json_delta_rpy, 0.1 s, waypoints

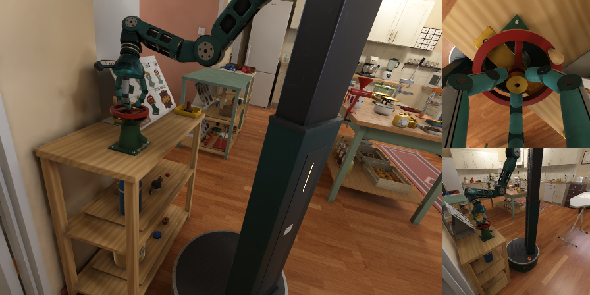R 383 296 169, 0 0 -100, 79 -61 0, 28, tips 0 -22 153, 20 11 153, -19 11 152. Base. Camera -400 632 438, 62 -66 -43, -67 -73 15

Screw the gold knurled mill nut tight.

{"arm": {"position": {"x": 0.2, "y": -0.2, "z": 0.4}, "rotation": {"roll": 0.0, "pitch": 0.1, "yaw": -1.8}, "grip": 0.06, "thumb": {"thumb_x": 0.0, "thumb_y": 10.0, "thumb_z": -4.2}, "index": {"index_x": -12.8, "index_y": -7.5, "index_z": -6.2}, "middle": {"middle_x": 13.1, "middle_y": -7.1, "middle_z": -5.8}}, "base": {"forward": 0.1, "left": 0.0, "turn_left": 0.0}}
